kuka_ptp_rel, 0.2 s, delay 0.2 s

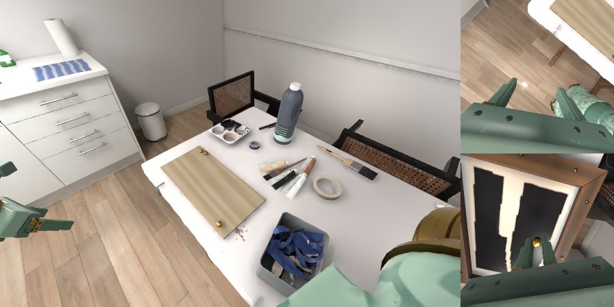R joints -44 1 114 73 90 -124 -25, -328 -512 825, 3 3 -100, -76 -65 -4, 17. L joints 59 50 -51 102 98 -92 19, 538 234 939, 28 -31 -91, -76 -65 -1, 80. Torso joints 324. Base. Head -29 44. Camera 143 -39 1364, 63 -35 -69, -48 -88 0

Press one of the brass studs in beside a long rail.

R: PTP_REL {A1 -2.57, A2 2.75, A3 1.06, A4 -9.61, A5 -1.84, A6 5.54, A7 -6.44}
R: GRIP(0.3)
L: PTP_REL {A1 -0.02, A2 -0.02, A3 0.02, A4 -0.13, A5 0.02, A6 0.04, A7 -0.14}
